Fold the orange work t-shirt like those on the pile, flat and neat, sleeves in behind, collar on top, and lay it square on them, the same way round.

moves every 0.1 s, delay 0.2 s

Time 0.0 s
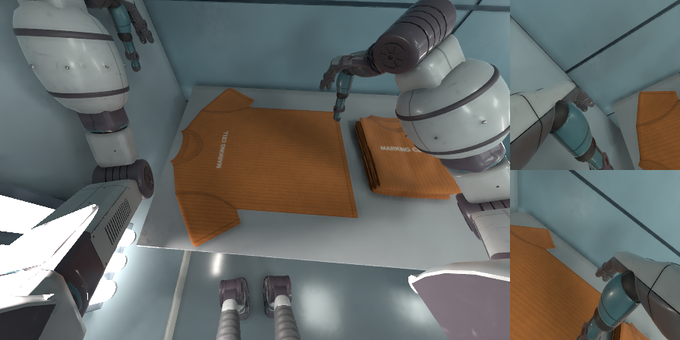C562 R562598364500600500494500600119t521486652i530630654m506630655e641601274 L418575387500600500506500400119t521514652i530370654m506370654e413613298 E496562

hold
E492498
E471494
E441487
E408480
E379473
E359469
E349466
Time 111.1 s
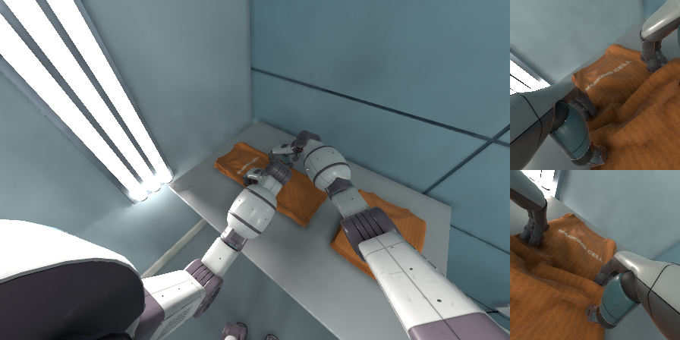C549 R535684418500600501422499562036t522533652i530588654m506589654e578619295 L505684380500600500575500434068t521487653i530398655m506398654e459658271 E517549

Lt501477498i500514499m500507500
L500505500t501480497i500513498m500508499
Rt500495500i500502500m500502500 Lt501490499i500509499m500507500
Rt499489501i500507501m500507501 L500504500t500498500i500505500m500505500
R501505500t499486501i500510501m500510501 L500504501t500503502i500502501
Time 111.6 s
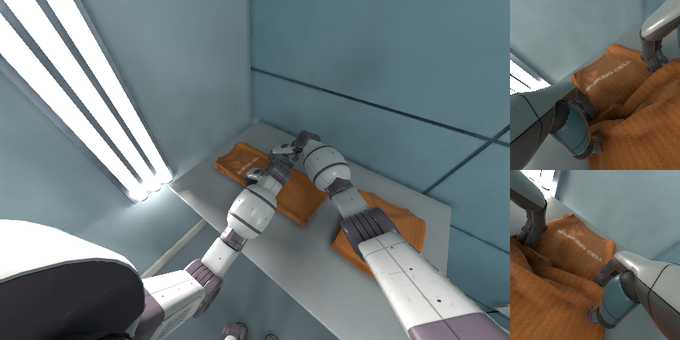C549 R535684418500600501422499562036t522532652i530588654m506588654e579619295 L505684380500600500575500434034t522464651i530412653m506408653e459658271 E517549

Rt500487501m500509501 Lm500502501
Rt500489500i500507500m500507500 Lt500504501
R500505500t501491500i500505500m500505500 Lm500502501
Rm500504500
Rt501499500i500499499m500499500 Lt499503501
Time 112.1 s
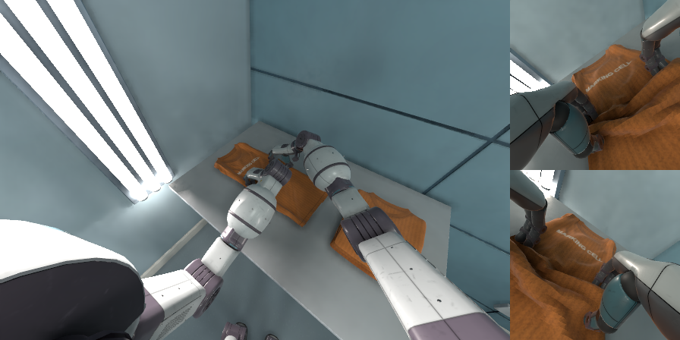C549 R535684418500600501422499562060t521518653i530598655m506598654e579619296 L505684380500600501575500434034t522466652i530413654m506410654e459658271 E517549

Rt501507500i500497500 Lt499505501i500498500m500499500
R500504500t501515499i500492499m500496499 L500504500t500509501i500494500m500495500
Rt502523497i500488499m500494499 Lt500512501i500492501m500493500
R500505500t502521497i500487498m500493499 Lt500512501i500492501
Rt501511498i500492499 Lt500510501i500493501m500495501
Rt500501501i500496500m500496501 Lt500508500
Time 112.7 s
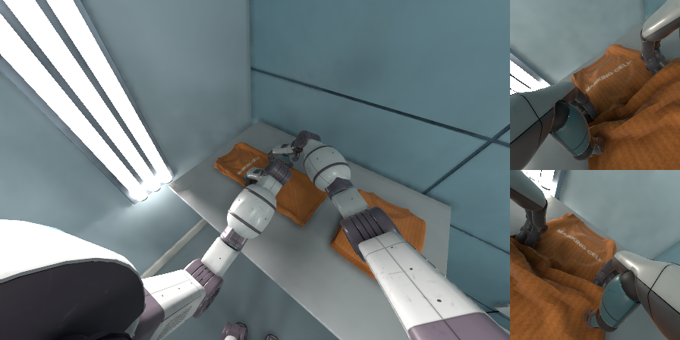C549 R535684418500600501422499562034t523536651i530588653m506593653e578619295 L504683380500600500575500434049t521476653i530407655m506405654e459658271 E517549

Rt499496502i500499501 Lt500506500i500496500
Rt499495502i500500501 Lt500505500
R500505499m500498500
Lt501499500i500501500m500501500
Rt499495501i500502500m500500501 Lt501495500i500502500
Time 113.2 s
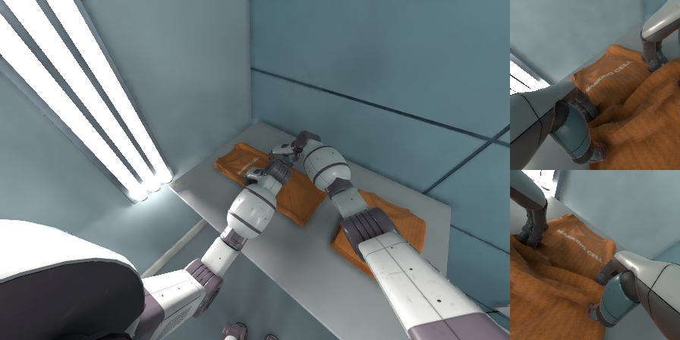C549 R535684418500600502422499562030t522537652i530586654m506588654e578619295 L505684380500600500575500434059t521483653i530403655m506404655e459658271 E517549

R500506500t499490501i500505500m500503500 Lt501487499i500508499m500504499
Rt499486501i500507500m500505500 Lt502479497i500512498m500506498
Rt500487501i500507501m500506500 Lt502478496i500514498m500508498
R501505500t500488501i500506501m500505501 Lt501487498i500509499m500506500
Rt501490501i500505501 Lt500497500i500504500m500504501
Rt501491501m500502501 Lt499503502m500502501
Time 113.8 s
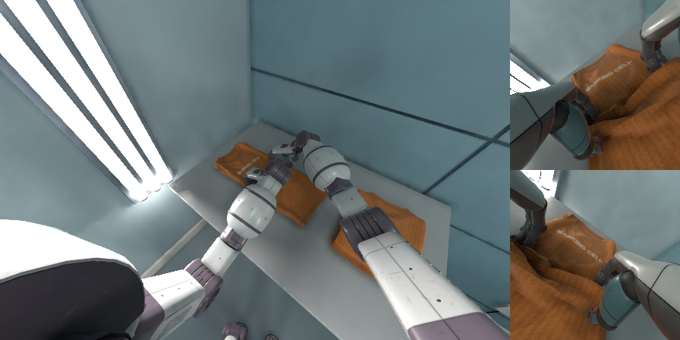C549 R535684419500600501422499562045t521527652i530591654m506593654e578619296 L504684380500600500575500434029t523462650i530415653m506411652e459658271 E517549

R500505499 L500504500t499504502i500500501m500502501
Ri501503500 Lt499505502
Rt500501500i500499500m500499500 L501505500t499504501
Rt500505500i500497500 L501505500t499506501i500498501m500499501
Rt501514499i500491499m500496499 Lt499509501i500494501m500496501
R500505500t502521497i500487498m500494499 Lt500511501i500492500m500494500
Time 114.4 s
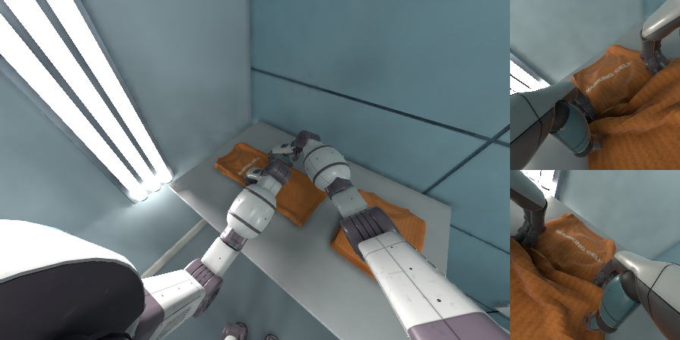C549 R535684419500600501422499562054t521520653i530594655m506594655e578619296 L504684381500600501575500434028t522464652i529417654m506415654e459658271 E517549

Rt502522495i500486497m500492498 L500504500t500510501i500492500m500494500
Rt501513497i500491498m500494499 Lt500509501i501493501m500495501
Rt500502500i500496500m500496500 Lt500508501i501495501m500496501
Rt499495502i500500501m500499501 Lt500507501i501496501
R500504499t499494502i500501501
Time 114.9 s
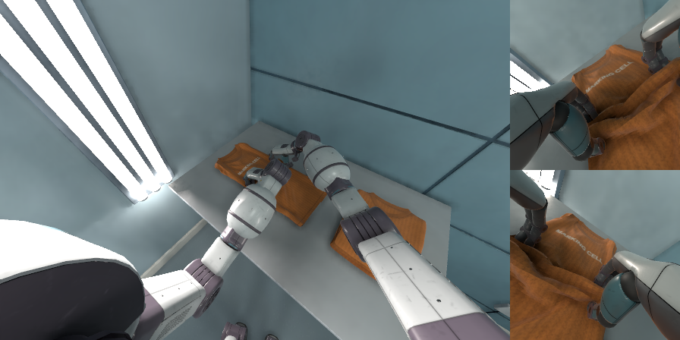C549 R535684418500600501422499562021t523542650i530581652m506585652e578619295 L504683380500600500575500434045t521474653i530409654m506409654e459658271 E517549

R500505500m500499501
Rt500496502i500501501 Li500498500
Rt500496502m500500501 Lt501502500i500499500
R501506499i500502501 Lt501498500i500501500m500501500
R501506499t499494501i500503501m500502501 Lt501496500i500502500
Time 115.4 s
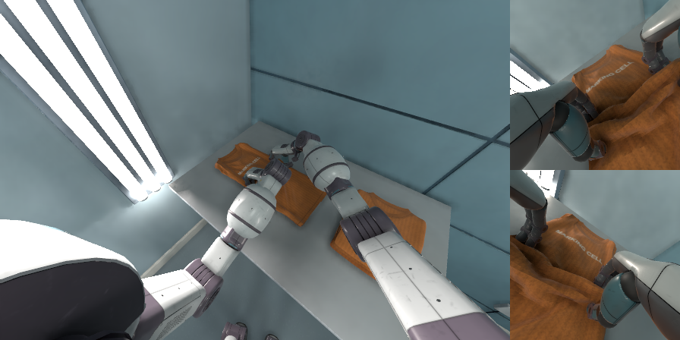C549 R535684419500600501422499562025t522537652i530581654m506584654e578619296 L504683381500600500575500434050t521478653i530407655m506407655e459658271 E517549

Rt499492501i500506501m500504501 Lt501487498i499507499m500504499
R500506500t499490501i500508501m500505501 Lt502480496i499512498m500506498
R500505500t500491501i500508500m500505500 Lt502478495i500514497m500508498
Rt500491501i500507500m500504500 Lt501487497
Rt500492501i500505500m500503500 Lt500498500i500503500m500503501
L500503500t499504502i500500501
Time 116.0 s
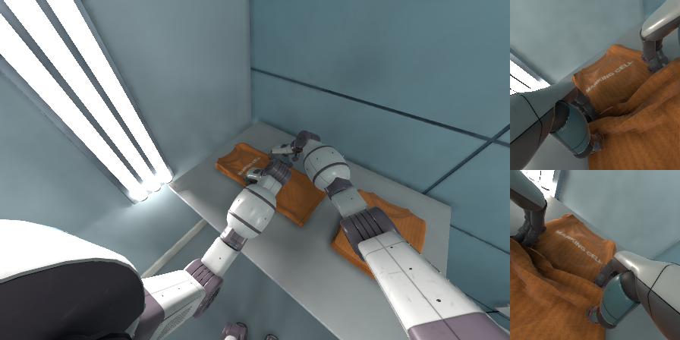C549 R535684418500600501422499562038t521530653i530588654m506589654e578619295 L504684380500600500575500434018t523456649i530420652m506416652e459658271 E517549

Rt501494501i500503501m500502501 L500504500t499506502i500499501
Ri500502501 Lt499505502
R500505500t501495500 Li500498501m500500501
Rt501496500 Lt499504501
Rt501501500i500498500m500498500 Lt499504501i500498501
Rt501504499i500496499 Lt499505501i500497501m500499500
Rt501513498i500492498m500496499 Lt499507502i500495501m500497501
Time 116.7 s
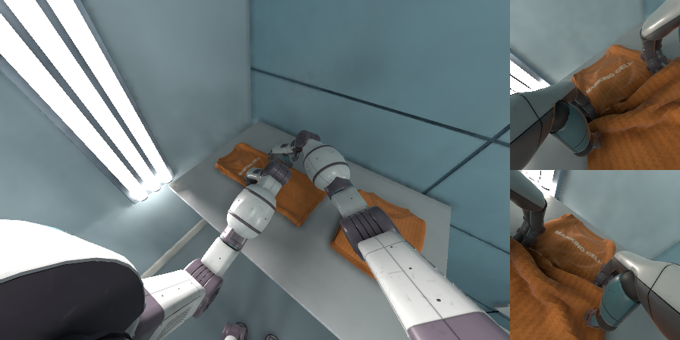C549 R535684419500600501422499562045t521525653i530590655m506590655e578619296 L504684381500600501575500434023t522462652i530420654m506417654e459658271 E517549

Rt502520496i500487497m500494498 Lt499509502i500494501m500496501
Rt501520496i500488497m500494498 Lt500509501i500493501m500496501
Ri500491498m500495499 L500505500t500509501i500494501
R500504500t500504500i500496500 L500504500t500508501i500495501m500497501
Rt500497502i500499501m500499501
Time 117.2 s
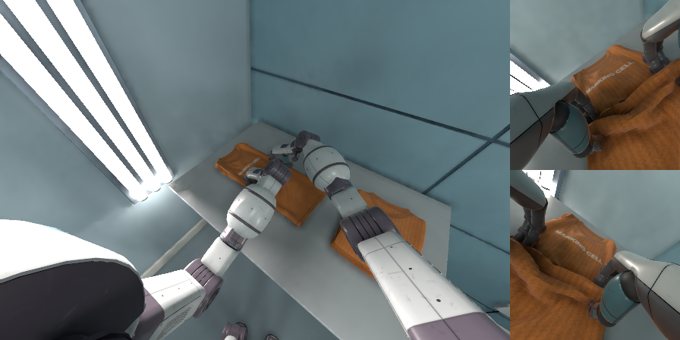C549 R535685418500600501422499562015t523545649i530578652m506582652e578619296 L504684381500600500575500434034t521469653i530415654m506414654e459658271 E517549

R500504500t499495502i500500501 Lt500505500i500496500
Rt499495502i500501501m500500501
Rm500500501 Lt501499500i500501500m500502500
R500506500t499495501i500502501m500501501 L500505500t501492499i500505499m500502499
Rt499492501i500505501m500503501 Lt502484497i500510498m500505498
Rt499490502i500507501m500504501 Lt502477495i500513497m500507498
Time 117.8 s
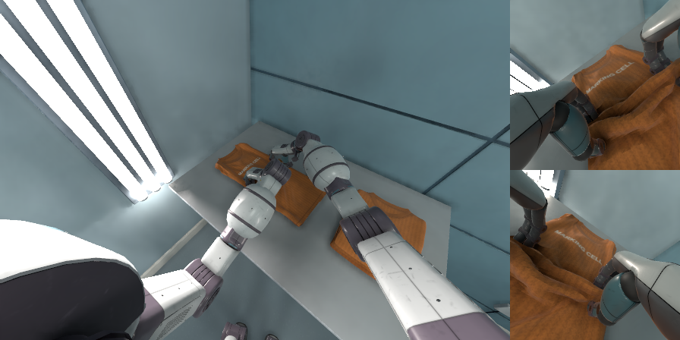C549 R534684419500600501422499562018t522541652i530578653m506581653e578619296 L504683381500600500575500434040t521473653i530412654m506413655e459658271 E517549

R501505499t500491502i500507501m500504501
Rt500491502i500507501m500504501 Lt501490498
Rt500492501 Lt500499500i500503500
Rt500492501i500504501 L500504500t499503501i500501501m500501501
Lt499504502i500500501
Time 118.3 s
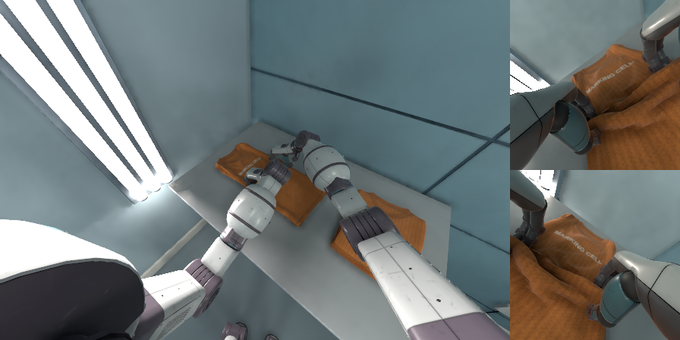C549 R535684419500600501422499562030t521534653i530584654m506585654e578619296 L504684381500600500575500434012t523454650i530422652m506420653e459658271 E517549

R500505500i501503501 L501505500t499504502i500499501m500500501
Rt500499501i500500501m500500501 L501505500t499503502
Rt501503500i500498500m500499500 Lt500505501i500498501m500499501
Rt501513498i500492498m500496499 L500505500t500507501i500496501m500498501
Rt502521495i500487497m500493498 Lt500509501i500495501m500497501
Rt502520495i500488497 L500505501t499508501
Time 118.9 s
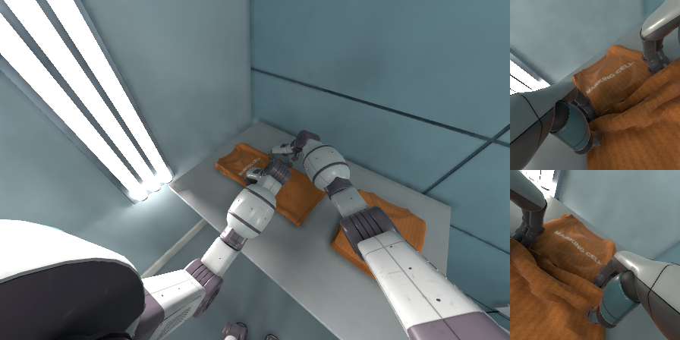C549 R534684419500600501422499562031t521533653i530583655m506584654e578619296 L504684381500600501575500434018t522459652i530422654m506420654e459658271 E517549

Rt501510497i500493498m500496499 L500504501t499507501i500495501m500497501
Rt500504499i500496499m500498500 Lt500503501i500499501m500500501
R500504500t500502500 Lt500496500i500502500m500501500
R500505500t500501500i500498500 Lt501489498i500506499m500503499
Rt500499501m500500501 Lt502484496i500509497m500505498
Rt500498501i500500501 Lt501489497i500507498m500504499
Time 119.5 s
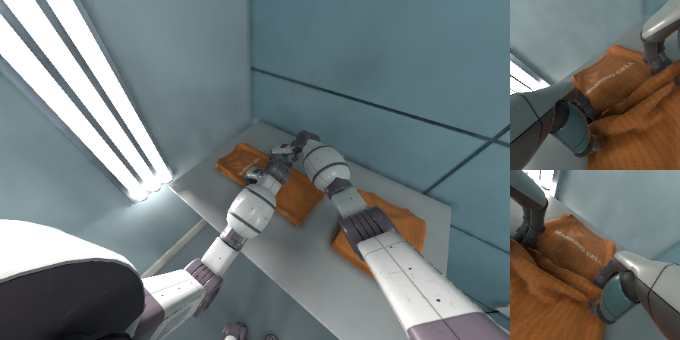C549 R534684419500600501422499562011t522546651i530576653m506578653e578619296 L504683381500600500575500434024t521464653i529420654m506419654e459658271 E517549

Rt499497501i500501501 Lt500497500i500502500m500502500
Rt499497501 L500503500t500501501i500500501m500500501
Rt499497501 Lt500502501
Rt500497501
Rt500497501i500502501m500501501 Lt500502500
Rt500497501 Li500499500
Rt500498501i500501501m500500501 Lm500501500
Rt500505499i500496499m500498500 Lt500493499i500504499m500503500
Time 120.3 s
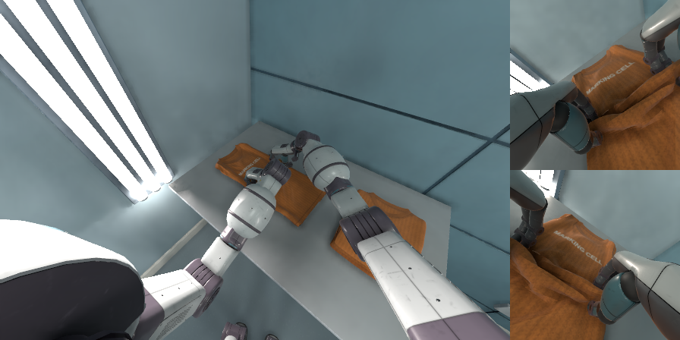C549 R534684419500600501422499562015t522542652i530576654m506578654e578619296 L504684381500600500575500434015t522459652i529424654m506422654e459658271 E517549

Rt501513496i500492497m500495498 Lt501486497i500509498m500505499
Rt502518494i500488496m500493498 Lt502483495i500511497m500506498
Lt502484495i500511497m500506498
Rm500496499 Lt501484495
hold
Rm500496499 Li500511496m500506498
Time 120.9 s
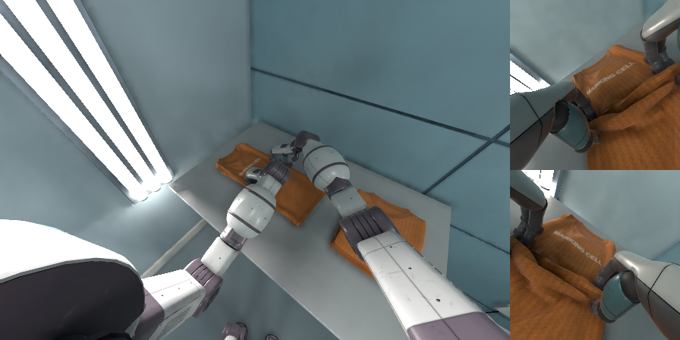C549 R534684419500600501422499562006t522547651i530573653m506574653e578619296 L504684381500600500575500434008t522454652i530427654m506426654e459658271 E517549

Ri499490497 Lt501483494
Li500512496
Rt502514496
Rt502515495
R501502500498500500500m500495498 L501502500
R501499500i500489496 L501500500
R501495500t502515495 L501496500
R501492500 L501492500500500501500
R501488500 L501488499
R500487500500500501500 L500487499501501501500
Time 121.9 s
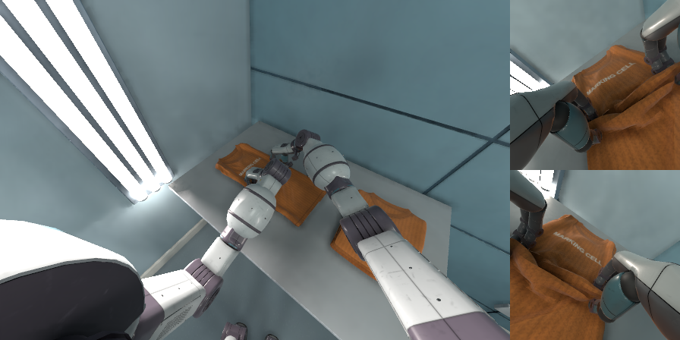C549 R535683418500600500422500562006t521547651i530573653m506574653e579618295 L504682380500600500575500434008t522454652i530427654m506426653e459658271 E517549

R500485500 L500485500
R500483500501500501500 L500483500501500500500
R501480501501500501500 L501480500501500500500
R502480500501500502500 L501479499501500501500
R501477500 L500477500501500501500e499497509
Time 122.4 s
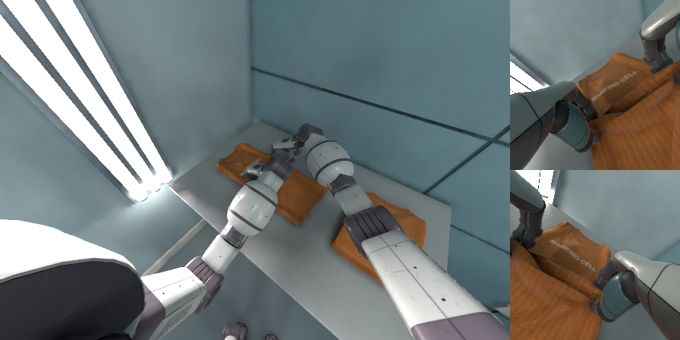C549 R535673419498600501422498562006t521547651i530573654m506574653e581617295 L504672381499600503575503434008t522454652i530427654m506426654e460657273 E517549

R500475500 L500475500502500501500e499497510
R500474501501500502500 L500474500e501496510
R501475501 L501475500501500501500
R502475500501500502500 L501475500501501501500
R501474501 L502474500502501501500
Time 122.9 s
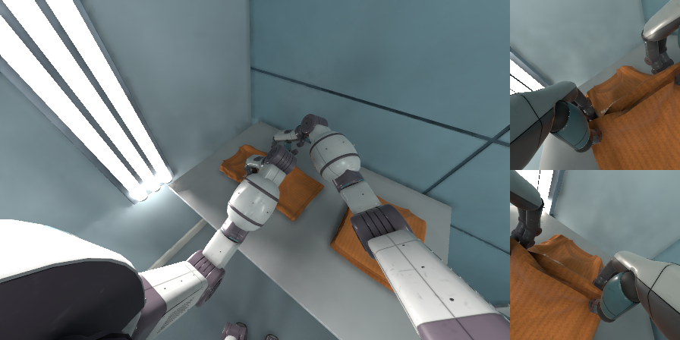C549 R535660419496600503422495562006t521547651i530573654m506574653e585615296 L504660381497600506575506434008t522454652i530427654m506426654e461656278 E517549

R501475500500500501500 L501474500
R501473501501500502500 L500474500501500501500
R501473501 L500474501501501501500e513497504
R501473501501501501500 L501473501502501501500e520497500
R501473500501501502500 L501473500502501501500e521497500
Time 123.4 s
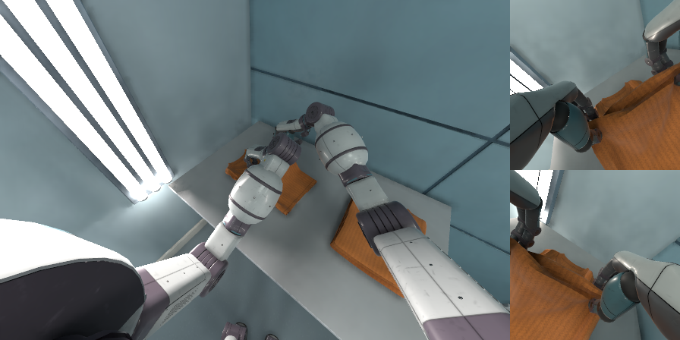C549 R536646420493600505422491562006t521547651i530573654m506574653e588612297 L505645381496600509574509433008t522454652i530427654m506426654e464653283 E517549

R502474500 L500474500502501501500e519496501
R502475500501500501500 L500474500e518495502
R501472501501500501500 L500473501502501501500e518494504
R501474501501500502500 L500475501e517494504
R501476500 L500476501501501501500e516494504
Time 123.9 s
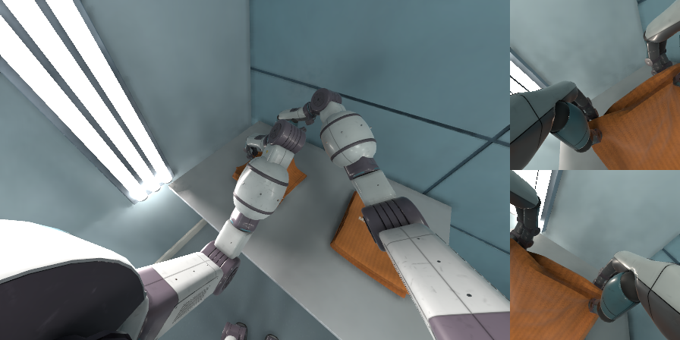C549 R536631420491599507423488563006t521547651i530573654m506574653e590608299 L505630382495599512573512432007t522454652i530427654m506426654e475651284 E517549

R503475501501501501500 L501473501502501501500e516493505
R502475501501501501500 L501475501502501501500e515493505
R501478500500501501500 L500478501502501501500e514494505
R501476500501501501500 L501477502502501501500e514493507
R502477500501501501500 L500477501501502501500e513492507
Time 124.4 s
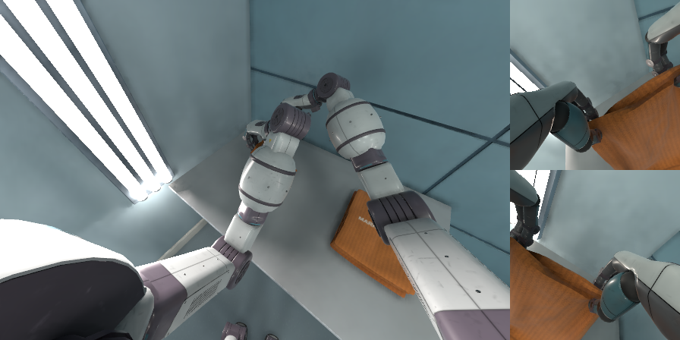C549 R537618421489599509424486563006t521547651i530573654m506574653e592604301 L505617382494599515571514431007t522454652i530427654m506426654e483647287 E517549

R503479500500502501500 L501479501501502501500e512492507
R503477500501503501500 L500478502501502501500e509492508
R504480498501503501500 L499480502501503501500e507492509
R505480497500504501500 L500480502501504500500
R506480497500505501500 L500480503501505500500
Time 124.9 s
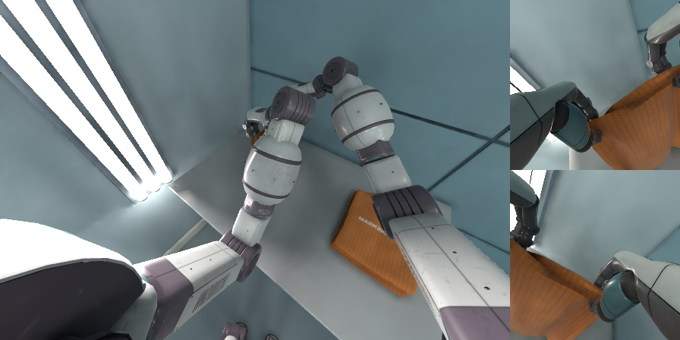C549 R539604421487599511427483566006t521547651i530573654m506574653e594601302 L505604383494598518568517429007t522454652i530427654m506426654e489643291 E517549

R506480497501505501500e510494499 L500480503501506500500
R507481496501505500500e515491497 L499480503501506500500
R507482495500506500500e514492497 L500482503501506500500
R507483495500506501500 L500483503501506500500
R506487495500506501500 L499486503501506500500
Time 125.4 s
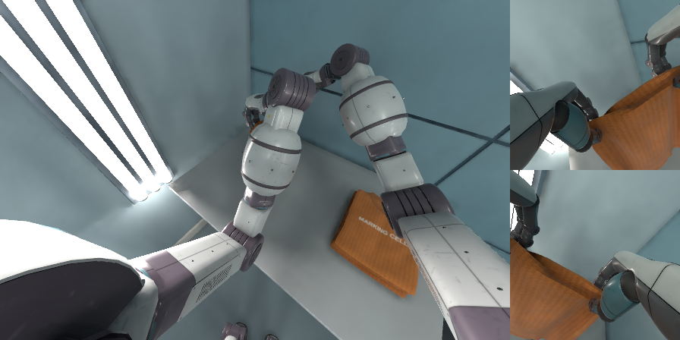C549 R542593419488598514434482573006t521547651i530573654m506574653e600597301 L505593385495598520560519422007t523454652i530427654m506426654e490639297 E517549

R505486496501505500500 L499487503501506500500
R505488496500504500500 L499489503501505500500
R505491497500504500500 L500490503501504500500
R504492497500504500500 L500492502500504500500
R503493497500503500500 L500493501500503500500
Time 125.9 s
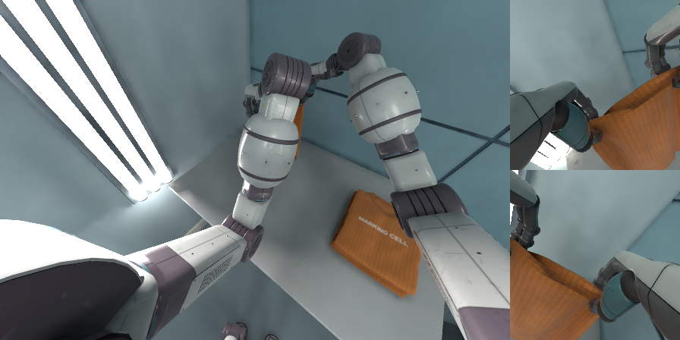C549 R545587417488598515441481578006t521547651i530573654m506574653e603596300 L505587387497598521553520417007t523454652i530427654m506426654e490636301 E517549

R502495498500502500500 L500495501500502500500
R501496499500502500500 L500496501500502500500
hold
hold
hold
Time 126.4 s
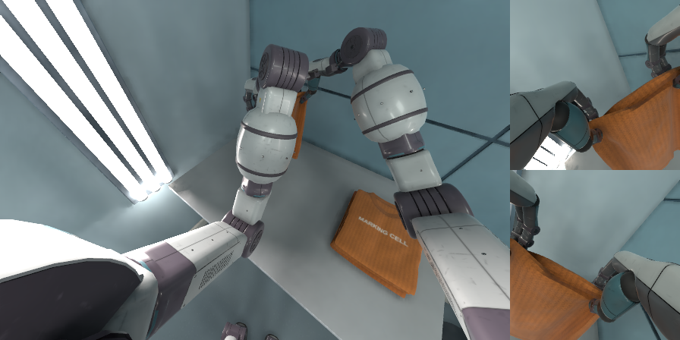C549 R546584416489598516445481581006t521547651i530573654m506574653e604596299 L505584387498598521549520415007t524454652i530427654m506426654e491635303 E517549

hold
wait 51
R502499499500501500500 L501500502500501500500
R504499499500502500500 L501500504500502499500
R507499500500503500500 L502499505500503499500e496498505
R508499500500504500500 L503499507499503500500e492497508
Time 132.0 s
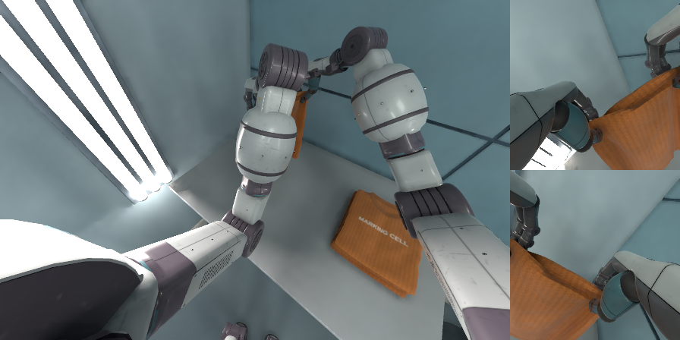C549 R547584416489598516446481582006t520547651i530573654m506574653e604596299 L505584388499598521548519414007t524454652i530427654m506426654e491635303 E517549

R510499500500506500500 L504499509499505501500e491496510
R511499501500507500500 L505499510499506500500e490496510
R513501501499508500500 L507499512499507500500e486496513
R515499500499508499500 L508498514500508500500e483494516
R515499500499509499500 L508498515499509500500e481494517
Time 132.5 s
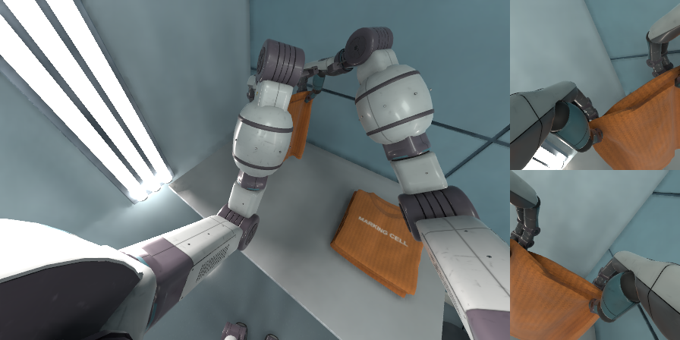C549 R552584416491598516455481588006t520547651i530573654m506574653e606596298 L508584393500598519539518410007t524454652i530427654m506426653e485632309 E517549

R514499500499509499500 L508499514499509500500e480493518
R515498501499509499500 L508497515499508500500e481491517
R515499500499509500500 L508498515499508500500e488492512
R515498500499509500500 L510498515499509499500e497493508
R515499499499510499500 L510499515499509499500
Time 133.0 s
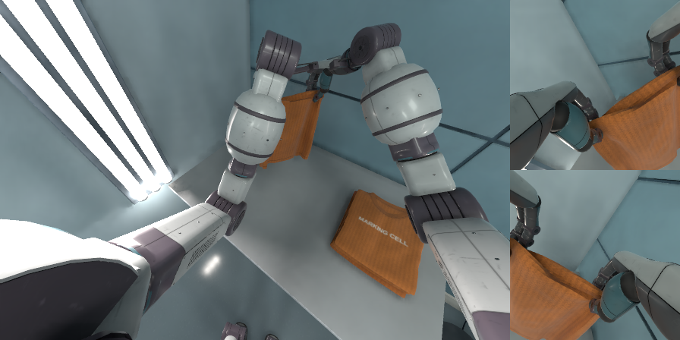C549 R561583416494599516470483594006t520547651i530573653m506574653e609596296 L513583401501598517525517405007t524454652i530427654m506427653e476628318 E517549

R514498500499509499500 L510499515499509500500
R513498500499509499500 L510498515500508500500
R513499500499509500500 L510498516500508500500
R512499499499509500500 L510499516499509501500
R513499499499509499500 L511499516499509501500e492491512
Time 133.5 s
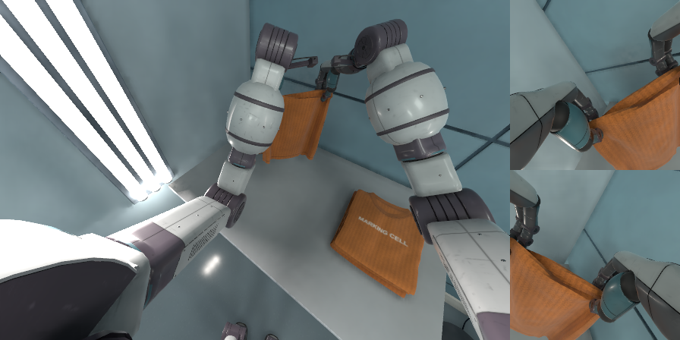C549 R569583416498599514489486598006t520547651i530573653m506574653e611595295 L519583410503599514508514401007t525454652i530427654m506427653e477624321 E517549

R513498500499509499500 L512498515500509500500e483489516
R512499500499509500500 L511499515500509500500e480488516
R511498500499510500500 L511498516500508500500e480485517
R511498499499510499500 L512498516499508500500e481484517
R511499499499509499500 L512498516499509500500e482484516
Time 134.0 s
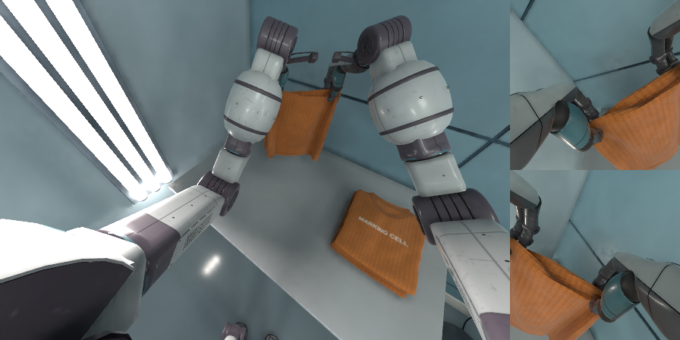C549 R575582416500599513504487599005t519547651i530573653m506574653e612594295 L524582418503599513494513401007t525454652i530427654m506427653e470617329 E517549

R512499499499509500500 L513499516499509500500t499484494e483483515
R512499500499509500500 L513498515500509500500e483482515
R510499500499508500500 L512498514500508500500e483483514
R508499500499507500500 L510499512500507500500e484483512
R506499499499506500500 L509499510500506499500e488486510
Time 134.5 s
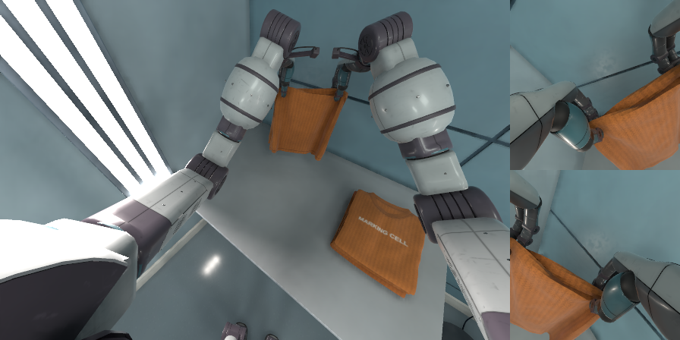C549 R581582415502599511520489597005t519547651i530573653m506574653e612593296 L531581426502599511479511403007t526454652i530426654m506427653e461607338 E517549

R505498499500505499500 L507498508500505499500e492489507
R504501499500504499500 L505500506e493491506
R503499500500503500500 L504499504500502499500e493492505
L502499502e495495503
L500501501500501500500
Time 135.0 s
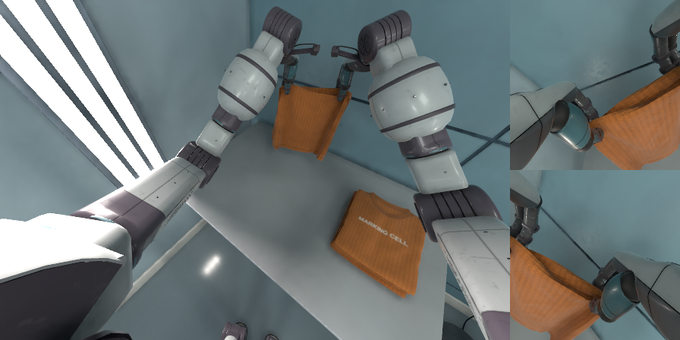C549 R584581415503599510529490595005t519547651i530573653m506574653e612593296 L534581430503599510472510405007t526454652i530426654m506427653e456601342 E517549

hold
L500499500
hold
hold
hold
